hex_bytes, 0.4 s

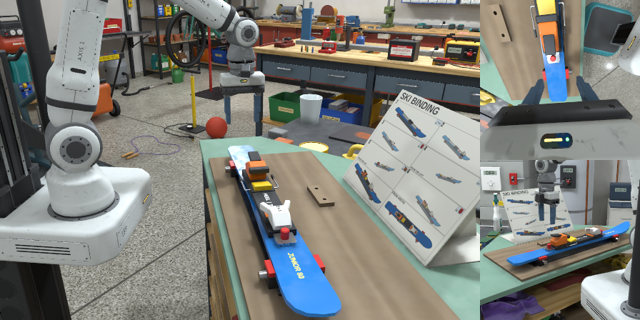R 6 330 1042, 1 100 0, -98 1 -17, 66. Camera 1411, 0 40 92, 100 0 0

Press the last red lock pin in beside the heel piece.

done
